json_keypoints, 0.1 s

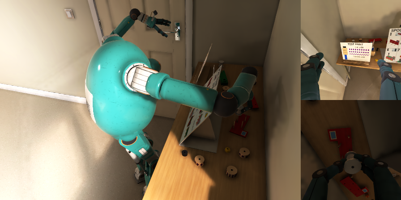R 503 -324 110, 3 8 -100, -46 88 6, 16, tips 0 -16 145, 12 15 146, -12 18 147. L 421 334 371, 76 -43 -49, -57 -80 -18, 126, tips 0 75 145, 12 -74 147, -12 -74 147. Base. Camera -199 -950 907, 25 74 -62, 91 -40 -11
{"right": {"points": [498.8, -333.7, 229.0, 511.0, -339.8, 108.5, 494.3, -308.0, 110.5], "thumb": [0.0, -16.3, 145.2], "index": [11.5, 15.2, 146.2], "middle": [-11.5, 18.2, 146.6]}, "left": {"points": [330.2, 385.0, 429.9, 379.6, 274.9, 357.9, 462.6, 392.4, 383.5], "thumb": [0.0, 75.2, 145.4], "index": [11.5, -74.1, 146.5], "middle": [-11.5, -74.1, 146.5]}, "base": [0.0, 0.0, 0.000]}

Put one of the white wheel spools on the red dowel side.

{"right": {"points": [500.4, -333.7, 226.2, 509.4, -333.3, 106.1, 499.4, -314.4, 107.3], "thumb": [0.0, -1.3, 139.2], "index": [11.5, 4.9, 142.3], "middle": [-11.5, 4.4, 141.8]}, "left": {"points": [329.7, 384.9, 430.0, 379.1, 274.8, 358.1, 462.2, 392.2, 383.7]}, "base": [-0.1, -0.1, 0.000]}
